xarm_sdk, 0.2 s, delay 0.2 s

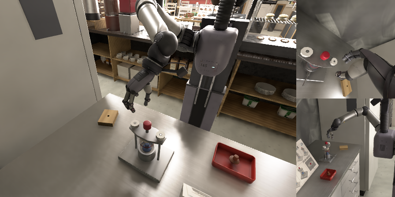R 578 -131 210, 1 0 -100, 89 -47 1, 37, tips 12 15 105, 20 65 105, 5 65 105, -8 34 55. Base. Camera 888 68 510, -71 -38 -59, -48 87 2
arm.set_servo_cartesian([578.1, -130.9, 210.4, 179.6, 0.0, 62.3])
arm.set_gripper_position(395)
arm.move_thumb(12.1, 14.5, 104.8)
arm.move_index(20.1, 64.5, 105.2)
arm.move_middle(5.0, 64.6, 105.5)
arm.move_ring(-8.2, 33.7, 55.0)
base.move(0.0, 0.0, 0.0)

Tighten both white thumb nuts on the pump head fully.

arm.set_servo_cartesian([527.2, -130.8, 239.7, 179.8, 0.1, 62.2])
arm.set_gripper_position(741)
arm.move_thumb(12.1, -2.5, 104.8)
arm.move_index(20.1, 80.5, 105.2)
arm.move_middle(5.0, 80.6, 105.5)
arm.move_ring(-8.2, 33.7, 55.1)
base.move(-0.2, 0.0, 0.0)
